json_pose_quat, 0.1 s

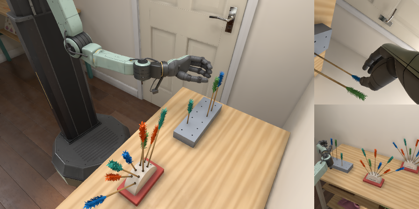R 674 275 979, 95 28 -10, -28 96 4, 23, tips 19 35 149, 28 78 151, 5 77 150, -17 78 145. Base. Camera 1019 -400 1492, -50 54 -68, 73 68 1
{"arm": {"position": [0.674, 0.275, 0.979], "rotation": [0.662, -0.094, 0.736, 0.108], "gripper": 0.023, "thumb": [0.019, 0.035, 0.149], "index": [0.028, 0.078, 0.151], "middle": [0.005, 0.077, 0.150], "ring": [-0.017, 0.078, 0.145]}, "base": [0.000, 0.000, 0.000]}

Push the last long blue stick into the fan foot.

{"arm": {"position": [0.692, 0.281, 0.980]}}
